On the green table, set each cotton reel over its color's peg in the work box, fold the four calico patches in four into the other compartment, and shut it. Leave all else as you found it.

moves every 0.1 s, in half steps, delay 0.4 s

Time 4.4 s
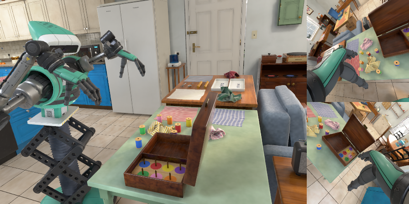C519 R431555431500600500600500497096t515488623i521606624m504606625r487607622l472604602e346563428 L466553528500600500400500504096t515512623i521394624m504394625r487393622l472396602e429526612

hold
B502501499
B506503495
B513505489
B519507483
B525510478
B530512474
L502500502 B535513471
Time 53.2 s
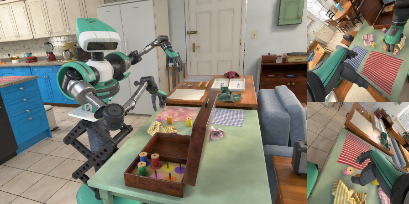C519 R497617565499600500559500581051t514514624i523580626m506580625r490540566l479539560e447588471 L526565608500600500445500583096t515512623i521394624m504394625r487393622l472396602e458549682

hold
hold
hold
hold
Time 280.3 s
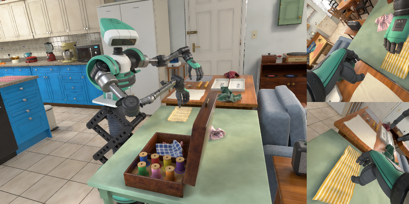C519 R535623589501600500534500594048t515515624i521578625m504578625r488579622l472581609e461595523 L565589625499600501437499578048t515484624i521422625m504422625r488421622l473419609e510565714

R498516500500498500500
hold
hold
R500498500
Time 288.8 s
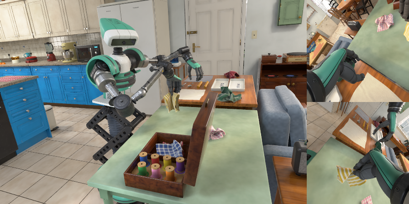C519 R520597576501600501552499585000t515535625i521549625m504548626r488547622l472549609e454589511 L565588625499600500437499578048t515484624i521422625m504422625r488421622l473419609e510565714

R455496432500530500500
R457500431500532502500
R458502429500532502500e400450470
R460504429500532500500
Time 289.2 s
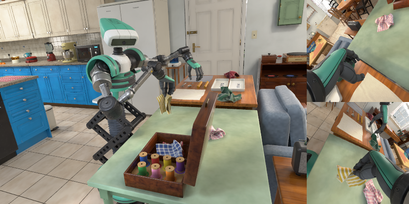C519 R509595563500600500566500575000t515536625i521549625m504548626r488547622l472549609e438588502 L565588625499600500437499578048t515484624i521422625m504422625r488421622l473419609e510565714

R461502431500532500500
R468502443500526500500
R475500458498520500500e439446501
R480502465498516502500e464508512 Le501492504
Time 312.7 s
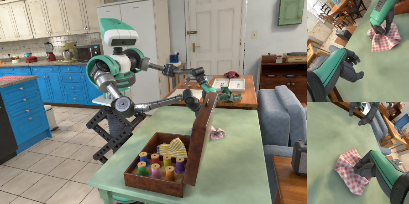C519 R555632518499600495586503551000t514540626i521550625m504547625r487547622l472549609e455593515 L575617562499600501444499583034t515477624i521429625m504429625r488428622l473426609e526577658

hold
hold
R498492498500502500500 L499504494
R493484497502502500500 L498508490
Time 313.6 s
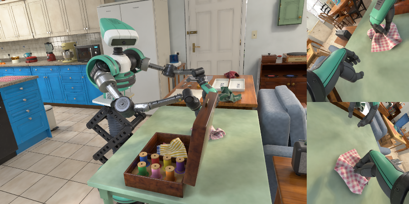C519 R555630518499600496586503550000t514541626i521550625m504547626r487547622l473549609e454593514 L575618561499600501444499583034t515477624i521429625m504429625r488428622l473426609e525577657

R479478486502508500500 L495518478
R479482488502508500500 L498516480
R481484490500508500500 L496516482
R486486491 L499512486
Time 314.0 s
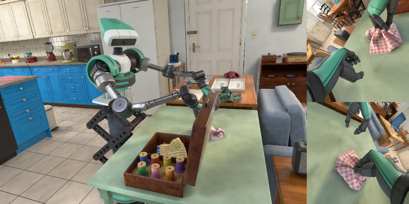C519 R552625516500600499588501547000t514541626i521550625m504547626r487547622l473549609e451592512 L574622556499600501444499583034t515477624i521429625m504429625r488428622l473426609e524578652

R491490494500504500500 L498508490
R495494497 L499504494
hold
hold
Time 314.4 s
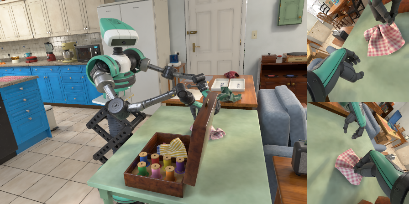C519 R548621513500600500591500542000t514541626i521550625m504547626r487547622l473549609e447592509 L574626552499600501444499583034t515477624i521429625m504429625r488428622l473426609e523579648

L500498500
hold
hold
hold
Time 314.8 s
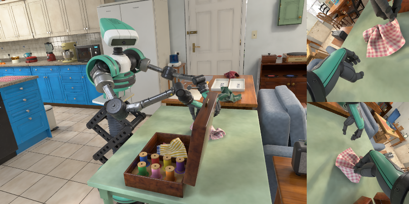C519 R547619513500600500592500540000t514541626i521550625m504547626r487547622l473549609e446592508 L574627550499600501444499583034t515477624i521429625m504429625r488428622l473426609e522579646

L498500490500504500500r500503500l500504500
L494502481500506500500t500496500i500502500m500501500
L491502469500510498500t500499500m500502500l500502500
L492504463500512498500t500499500i500501500m500501500r500501500
L491504459500514498500t500495499i500503499m500502499
L489504459500514498500t500499500i500501500m500501500
L490508461502514498500t500496500i500502500m500501500e484478452
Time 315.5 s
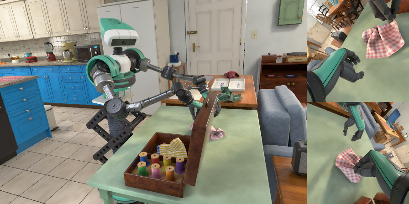C519 R547619513500600500592500540000t514541626i521550625m504547626r487547622l473549609e446592509 L573628548499600501446499584033t515476624i521429625m504429625r488430622l473429609e522579644

L490512463500512498500t501493499i500504500m500502500e483476448
L494518471500510498500t500502500i500500501m500501500e479480451
L495522477500508498500i500498500e476482454
L499522484t499505501m500499500e477486460
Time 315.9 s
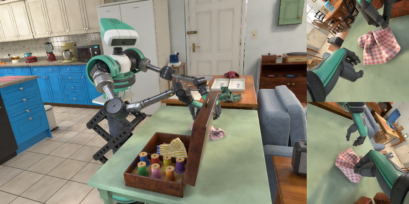C519 R547619513500600500592500540000t514541626i521550625m504547626r487547622l473549609e446592509 L572629540500600501455499589027t515473624i521432625m504431625r488431622l473429609e519577635

L500514490500502498500
L499508496
hold
L500500502
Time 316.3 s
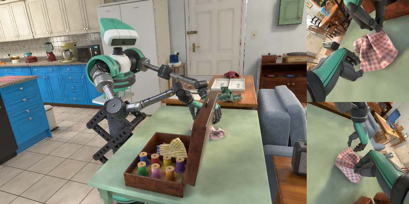C519 R547619513500600500592500540000t514541626i521550625m504547626r487547622l473549609e446592509 L570633534501600502462499592025t515473624i521433626m504432625r488431622l473429609e514572624

hold
hold
hold
L500500500
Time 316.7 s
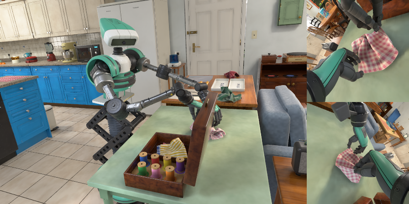C519 R547619513500600500592500540000t514541626i521550625m504547626r487547622l473549609e446592509 L570635532502600501463500593028t515475624i521431625m504431625r488431622l473429609e512571621

L500504500
L500504500
L498506500
L498506500
L500506500
L500504500
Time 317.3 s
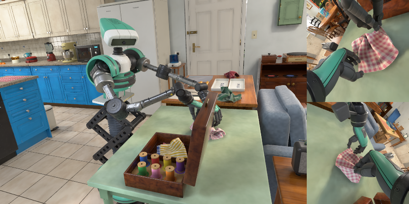C519 R547619513500600500592500540000t514541626i521550625m504547626r487547622l473549609e446592509 L570635533502600501462500593028t515475624i521431625m504431625r488431622l473429609e512571620

L500504500
L500506502
L500508502i500500501
hold
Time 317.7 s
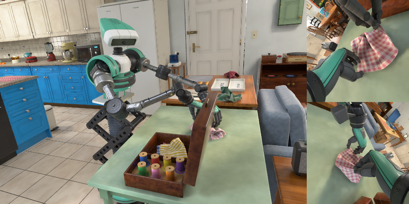C519 R547619513500600500592500540000t514541626i521550625m504547626r487547622l473549609e446592509 L570636533502600501463500593028t515475624i521431625m504431625r488431622l473429609e511571619

hold
hold
L498506502
Li500498500
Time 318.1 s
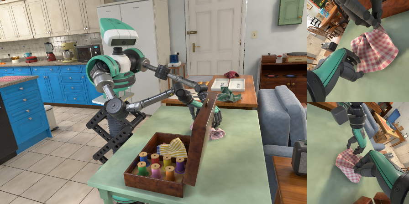C519 R547619513500600500592500540000t514541626i521550625m504547626r487547622l473549609e446592509 L570637532502600501463500593028t515475624i521432625m504431625r488431622l473429609e510571618

hold
Li501498500
Li501498501
hold
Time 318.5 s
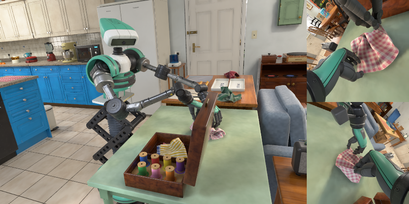C519 R547619513500600500592500540000t514541626i521550625m504547626r487547622l473549609e446592509 L570636532503600501463500593028t515475624i521433625m504431625r488431622l473429609e510571618

Lt500495500i500504500m500504500r500506500l500505500
Li500505500
L498508502t500495500i500505500m500504500r500506500l500505500
Lt500496500i500505500m500504500r500506500l500505500
Lt500496500i500505500m500504500r500506500l500505500
L499506504t500495500i500505500m500504500r500506500l500505500
Lt500495500i500505500m500504500r500506500l500505500
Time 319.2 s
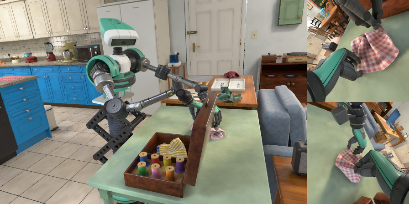C519 R547619513500600500592500540000t514541626i521550625m504547626r487547622l473549609e446592509 L570636532503600501462500593022t515471624i521435625m504434625r488435622l473433609e510571618

Lt500494500i500506500m500504500r500506500l500505500
L500508502t500494500i500506500m500504500r500506499l500505500
Lt500494499i500506499m500504500r500506499l500505500
L498506502t500494499i500506499m500504500r500505500l500505500
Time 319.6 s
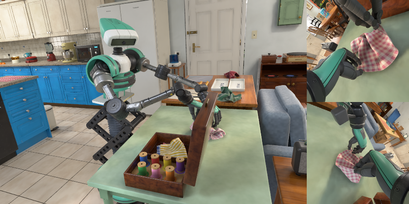C519 R547619513500600500592500540000t514541626i521550625m504547626r487547622l473549609e446592509 L570636532503600501463500593013t515467625i521440626m504439625r488443622l473439609e510571619

Lt500493499i500505499m500505500l500505500
L500506502i500504499m500505500l500505500
Lt500494500m500505500l500503500
Lm500505500
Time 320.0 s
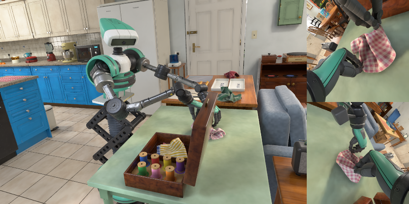C519 R547619513500600500592500540000t514541626i521550625m504547626r487547622l473549609e446592509 L570636532502600501463500593001t515462625i521447626m504444625r487450621l473445609e509570617

L500508502t501494498m500501499
Lt502488496i499507498m500504498
Lt502484495i498509497m500505498
hold
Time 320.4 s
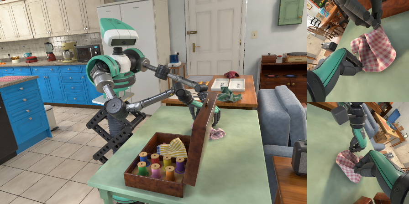C519 R547619513500600500592500540000t514541626i521550625m504547626r487547622l473549609e446592509 L570636532502600501463500593000t514458625i522450625m504449626r488453622l473451609e510571618

L500506500
L500506502
Lm501504498
hold
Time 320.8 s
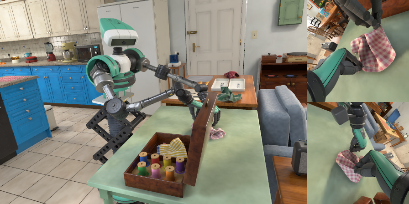C519 R547619513500600500592500540000t514541626i521550625m504547626r487547622l473549609e446592509 L570636532502600501463500593000t514457625i522450625m504451626r488453622l473451609e510571618

L500508502
Lt503486495
hold
hold
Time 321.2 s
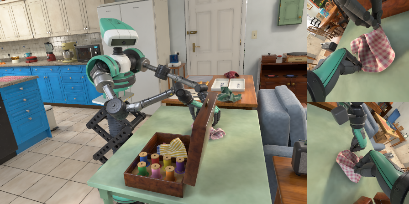C519 R547619513500600500592500540000t514541626i521550625m504547626r487547622l473549609e446592509 L570636532502600501463500593000t513456625i521451625m504452626r488453622l473451609e510571618

hold
L500506502
hold
hold
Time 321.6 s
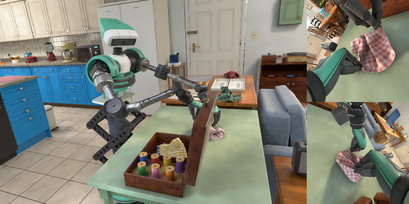C519 R547619513500600500592500540000t514541626i521550625m504547626r487547622l473549609e446592509 L570636532503600501463500593000t513456625i521451625m504452626r488453622l473451609e509570617

hold
hold
L500508502
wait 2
L501500504500500502500
L499492506500498502500
L497482507498496502500
L492476510497494505500e537500547
